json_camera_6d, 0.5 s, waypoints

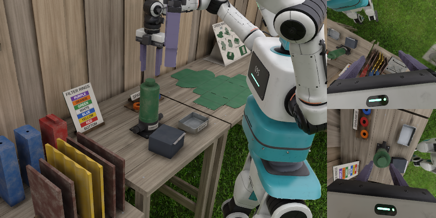R -56 -166 1351, -6 87 49, 84 31 -45, 62. L 15 -138 751, -6 87 49, 0 49 -87, 128. Base. Camera 822, 6 -87 -49
{"right": {"position": [-0.056, -0.166, 1.351], "rotation": [0.544, -0.384, 0.746, 0.837, 0.315, -0.448], "gripper": 0.062}, "left": {"position": [0.015, -0.138, 0.751], "rotation": [0.998, 0.056, 0.030, -0.002, 0.493, -0.870], "gripper": 0.128}, "base": [0.000, 0.000, 0.000]}

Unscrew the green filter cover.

{"right": {"position": [-0.057, -0.119, 1.376], "rotation": [0.538, -0.389, 0.748, 0.841, 0.311, -0.443], "gripper": 0.062}, "left": {"position": [0.015, -0.138, 0.751], "rotation": [0.998, 0.056, 0.030, -0.001, 0.493, -0.870], "gripper": 0.128}, "base": [0.000, 0.000, 0.000]}
